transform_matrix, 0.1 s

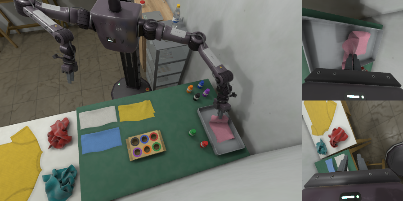R 433 -244 161, 49 -9 -87, -87 -11 -48, 28. L 466 777 82, 50 22 -83, 76 35 55, 3. Base. Camera 911 362 996, -46 -6 -89, -18 98 3
right matrix: 0.053 -0.868 0.493 0.433 -0.990 -0.111 -0.089 -0.244 0.132 -0.484 -0.865 0.161; gripper: 0.028
left matrix: -0.412 0.759 0.505 0.466 0.911 0.345 0.224 0.777 -0.004 0.552 -0.834 0.082; gripper: 0.003
base: 0.000 0.000 0.000

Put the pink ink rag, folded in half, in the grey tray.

right matrix: 0.053 -0.868 0.494 0.433 -0.990 -0.110 -0.088 -0.244 0.131 -0.484 -0.865 0.161
left matrix: -0.412 0.791 0.451 0.452 0.911 0.359 0.202 0.771 -0.003 0.494 -0.869 0.069
